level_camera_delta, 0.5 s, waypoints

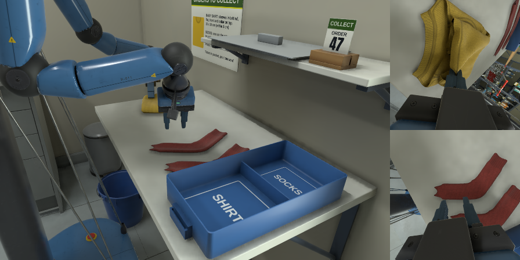R -54 328 718, -6 90 42, 99 0 16, 37. L -192 398 1153, 10 71 -69, 12 -70 -70, 4. Base. Camera 1257, 1 44 90, 100 -1 0

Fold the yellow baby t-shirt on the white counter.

L500504500500500500515 B500500500
